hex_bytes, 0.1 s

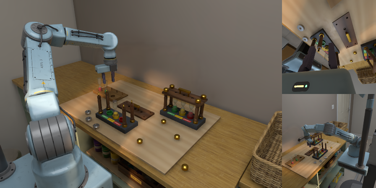R -155 428 1014, 0 100 0, 88 0 48, 37. Base. Camera 614, 0 45 89, 100 1 0

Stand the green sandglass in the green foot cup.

91883E82F8008008007CE800800800
